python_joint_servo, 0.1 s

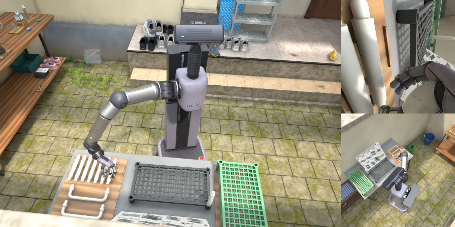R joints 131 55 -40 76 -117 67 -14, 391 -516 43, 60 -17 -78, 28 96 0, 28, tips 13 19 104, 20 60 105, 5 60 105, -8 34 55. Torso joints 687. Base. Camera 1024 -299 1196, -66 12 -74, 16 99 2
arm.servo_j([2.281, 0.957, -0.690, 1.326, -2.047, 1.165, -0.241])
arm.gripper.move(0.028)
arm.move_thumb(0.013, 0.019, 0.104)
arm.move_index(0.020, 0.060, 0.105)
arm.move_middle(0.005, 0.060, 0.105)
arm.move_ring(-0.008, 0.034, 0.055)
torso.move(0.687)
base.move(0.000, 0.000, 0.000)

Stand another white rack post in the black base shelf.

arm.servo_j([2.230, 0.990, -0.633, 1.311, -2.039, 1.140, -0.268])
arm.move_thumb(0.013, 0.019, 0.105)
arm.move_index(0.020, 0.059, 0.105)
